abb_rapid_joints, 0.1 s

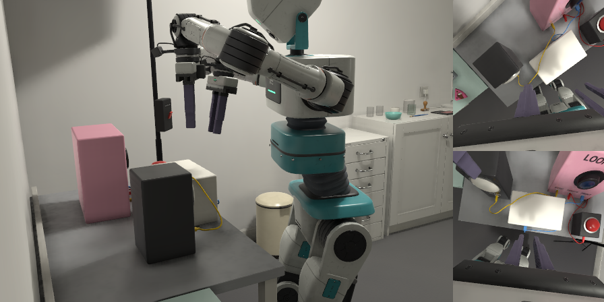R joints 103 23 -75 126 -81 98 -95, 323 -39 271, 19 7 -98, 32 -95 0, 27. L joints 113 34 -86 103 113 -102 61, 403 125 320, 0 0 -100, -19 -98 -1, 0. Torso joints 378. Base. Camera 444 1314 520, -11 -97 -23, -99 12 -3
T_ROB_R: MoveAbsJ [102.5,23.3,-75.3,125.7,-80.9,97.9,-95.1], vmax, fine, tool0;
T_ROB_R: g_MoveTo 26.8;
T_ROB_L: MoveAbsJ [113.4,33.7,-86.1,103.0,112.9,-101.8,61.4], vmax, fine, tool0;
T_ROB_L: g_MoveTo 0.0;
Set_torso [378.5];
Set_base [0.0,0.0,0.0];

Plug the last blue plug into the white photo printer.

Stop;
